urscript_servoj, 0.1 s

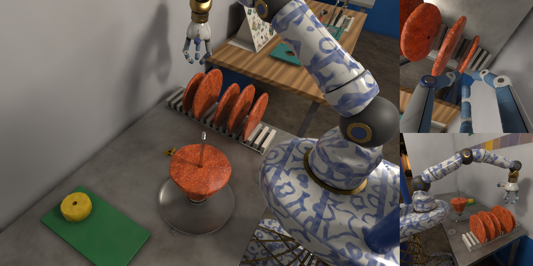R joints 13 56 -19 54 17 73 -28, 633 -222 257, 0 0 -100, 100 -2 0, 26, tips 0 -21 146, 18 10 147, -18 10 146. Torso joints 591. Base. Camera 173 558 767, 33 -62 -71, -85 -53 7
servoj([0.2244, 0.9748, -0.3337, 0.9362, 0.2908, 1.2703, -0.4891])
rq_move(209)
set_thumb([0.000, -0.021, 0.146])
set_index([0.018, 0.010, 0.147])
set_middle([-0.018, 0.010, 0.146])
set_torso([0.591])
set_base([0.000, 0.000, 0.0000])

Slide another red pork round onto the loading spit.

servoj([0.2263, 0.9877, -0.3307, 0.9382, 0.2923, 1.2556, -0.4909])
rq_move(208)
set_index([0.019, 0.011, 0.147])
set_middle([-0.018, 0.010, 0.147])
